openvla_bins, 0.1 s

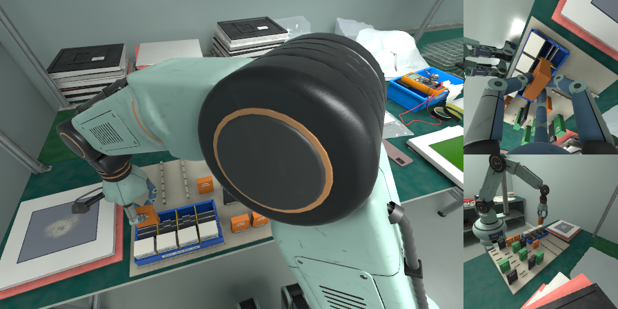R -230 140 532, 2 71 71, -26 -68 68, 19, tips 0 -22 147, 11 9 145, -13 9 145. Base. Camera 1437, 0 -66 -75

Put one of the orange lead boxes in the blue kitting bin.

121 136 133 128 128 128 8 128 128 128 128 128 128 128 128 128 128 128 128
